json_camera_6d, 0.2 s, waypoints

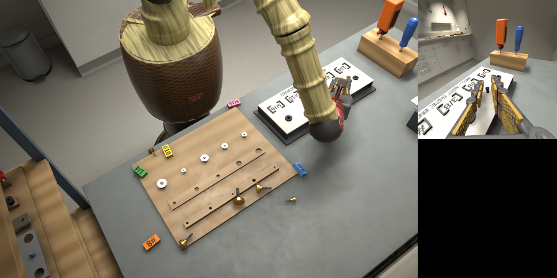R 423 -179 1078, 43 -54 73, 90 30 -31, 19. Base. Camera 891, -9 -57 -81
{"arm": {"position": [0.423, -0.179, 1.078], "rotation": [0.050, -0.791, -0.610, 0.903, 0.297, -0.311], "gripper": 0.019}, "base": [0.000, 0.000, 0.000]}

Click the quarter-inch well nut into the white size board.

{"arm": {"position": [0.422, -0.185, 1.068], "rotation": [0.053, -0.795, -0.604, 0.903, 0.297, -0.311], "gripper": 0.023}, "base": [0.000, 0.000, 0.000]}
